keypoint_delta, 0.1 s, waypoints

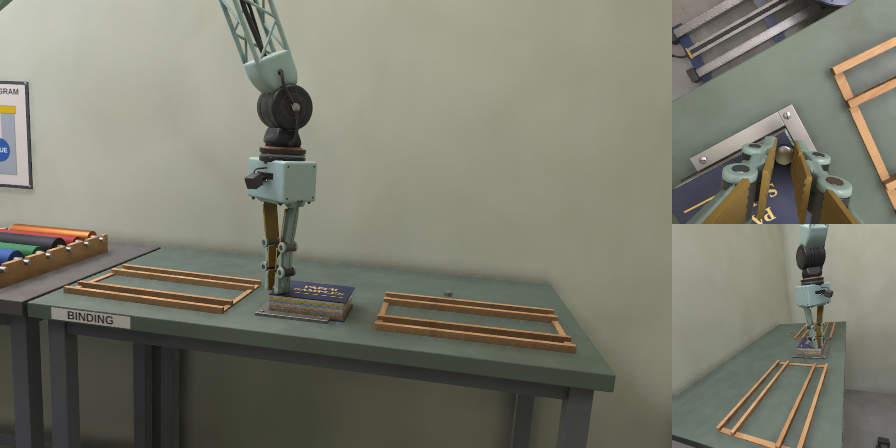R -101 302 1062, 0 100 0, -68 0 73, 18. Base. Camera 369, 1 17 99, 100 -5 0

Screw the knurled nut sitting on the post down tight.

R500499500504500496496500505 B500500500
